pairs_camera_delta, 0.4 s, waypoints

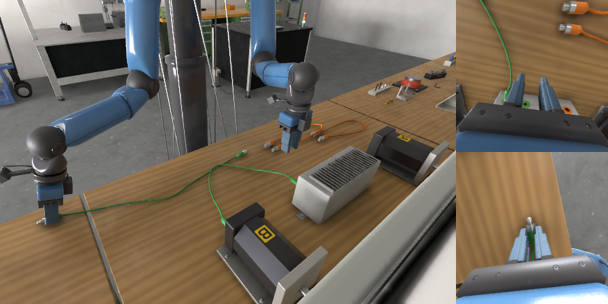R -468 170 646, -28 86 43, -52 -51 68, 16. L 198 -19 778, -2 81 58, 80 -34 49, 29. Base. Camera 546, 2 -81 -59

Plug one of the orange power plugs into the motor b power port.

R: position x=+0 y=+0 z=+0 grip=-16 | L: position x=+0 y=+0 z=+0
